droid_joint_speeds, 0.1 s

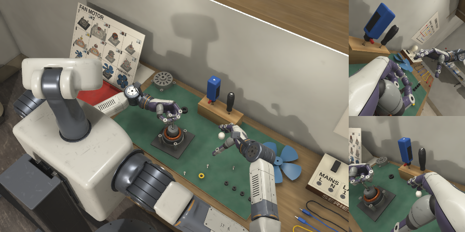R joints 16 65 -29 112 101 -44 11, 457 -201 983, -24 66 -71, 94 34 0, 96, tips 15 -12 123, 21 106 124, 4 106 125, -13 107 122, -28 104 102. L joints 11 19 -23 92 104 -61 2, 442 -7 954, -49 -86 -13, -87 50 -3, 0, tips 19 -37 106, 19 -52 108, 7 -45 63, -10 -43 55, -22 -42 51. Torso joints 767. Base. Camera -198 -523 2085, 47 38 -80, 60 -80 -2

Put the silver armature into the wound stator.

[0.00, 0.00, 0.00, 0.00, -0.01, 0.00, 0.01, 0.00, 0.000, 0.000, 0.000, 0.000, 0.000, 0.000, 0.000, 0.000, 0.000, 0.000, 0.000, 0.000, 0.000, 0.000, 0.000, 0.00, -0.01, 0.00, -0.05, 0.01, -0.01, -0.05, 1.00, 0.000, 0.000, 0.000, 0.000, 0.000, 0.000, 0.000, 0.000, 0.000, 0.000, 0.000, 0.000, 0.000, 0.000, 0.000, 0.000, 0.000, 0.000, 0.00]
